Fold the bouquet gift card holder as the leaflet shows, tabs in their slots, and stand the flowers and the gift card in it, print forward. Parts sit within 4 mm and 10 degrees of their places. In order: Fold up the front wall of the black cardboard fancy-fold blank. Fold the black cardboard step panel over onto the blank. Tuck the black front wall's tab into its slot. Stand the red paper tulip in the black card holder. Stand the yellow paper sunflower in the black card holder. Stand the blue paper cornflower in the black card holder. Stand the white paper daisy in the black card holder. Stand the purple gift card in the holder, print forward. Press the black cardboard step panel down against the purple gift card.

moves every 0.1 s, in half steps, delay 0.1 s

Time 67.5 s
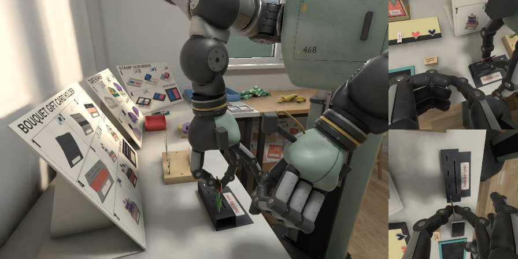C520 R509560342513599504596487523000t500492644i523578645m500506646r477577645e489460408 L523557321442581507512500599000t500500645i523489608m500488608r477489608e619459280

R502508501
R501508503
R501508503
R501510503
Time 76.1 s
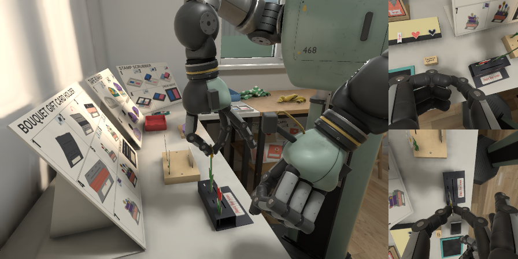C520 R507547352513599504596487523000t500490644i523585642m500504646r477579645e486451419 L523557321442581507511500599000t500500645i523489608m500488608r477489608e619459280

R504510491
R500502500
hold
R501498503499500502500
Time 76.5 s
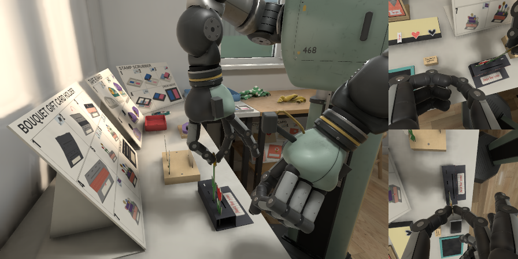C520 R508549350513599503596487523000t500490644i523585642m500504646r477578645e487452417 L523557321442581507512500599000t500500645i523489608m500488608r477489608e619459280

hold
hold
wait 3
R500498504
hold
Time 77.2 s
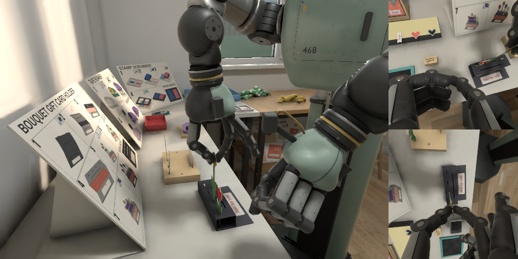C520 R508549350512599503596488523000t500490644i523585642m500504646r477578645e487452417 L523557321442581507512500599000t500500645i523489608m500488608r477489608e619459280

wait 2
R499498502
R498498499501500498500
R500502500
R502506501
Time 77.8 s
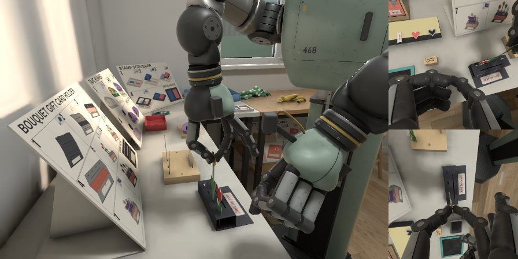C520 R507549350513599504596487523000t500490644i523585642m500504646r477578645e487452417 L523557321442581507512500599000t500500645i523489608m500488608r477489608e619459280

R501508503
R501510503
R501510503
R501510503
